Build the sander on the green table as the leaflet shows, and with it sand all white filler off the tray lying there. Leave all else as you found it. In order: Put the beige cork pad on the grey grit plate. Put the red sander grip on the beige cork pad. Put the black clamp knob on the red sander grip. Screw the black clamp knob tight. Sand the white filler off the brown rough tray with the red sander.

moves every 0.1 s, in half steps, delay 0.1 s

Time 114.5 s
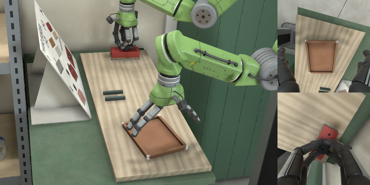C531 R499704669499600500436500577000t520492644i518507645m482512645r482485646e572656647 L531695519500600500410500457126t518601628i518399630m482399630r482601630e603653536

hold
R504506500t499511494i500478487m500476488r500526487 Lt500494504i500506503m500506503r500494503
R504504500t499495500i500498497m500495497r500507496 Lt500489509i500512507m500512507r500488507
R504502500t499476503i500523502m500518502r500484501 Lt500488511i500512508m500512508r500488508
R506500499t499471503i500532502m500527502r500476501 Lt500489509i500512508m500512508r500488508
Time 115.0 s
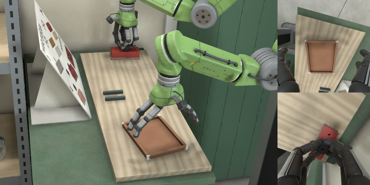C531 R499704669500600500437500577003t520489644i518508644m482513645r482484645e572656647 L530695519500600500410500457126t518593633i518406634m482406634r482594634e603653536

R504496498t499470502i500535502m500529501r500473501 Lt500498501i500506503m500506503r500494503
R502492499t499487500i500519500m500516500r500484500 Lt500484507i500526511m500526511r500474511
R502492499t499497500i500506500m500505500r500495500 Lt500497502i500505503m500505503r500495503
R504492498500494500500t500502500i500499500 Lt500487506i500520507m500520507r500480507
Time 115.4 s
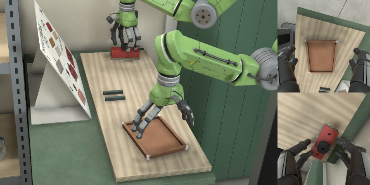C531 R500703669500600500437500578066t518458646i518541646m482540647r482460646e572656647 L530695519500600500410500457126t518581641i518424643m482424643r482577643e603653536

R502494499500460500500t500502500 Lt500501501i500494499m500494499r500506499
R502498499500422500500m500499500r500501500 Lt500505498i500490496m500490496r500510496
R502500499501400502500
R502498499501396502500
